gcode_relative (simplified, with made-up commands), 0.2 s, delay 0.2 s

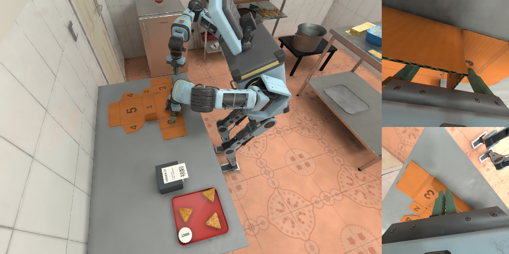R 453 -190 116, 8 1 -100, -90 44 -6, 4. L 523 88 18, 38 6 -92, -16 99 0, 106. Base. Camera 476 850 911, -7 -59 -81, -99 12 -1

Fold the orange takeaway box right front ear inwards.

T1 G91 G1 X22.4 Y1.5 Z-19.4 A1.8 B1.0 C-4.4 S0.0
T2 G91 G1 X0.0 Y0.0 Z0.0 A0.0 B0.0 C0.0 S106.5
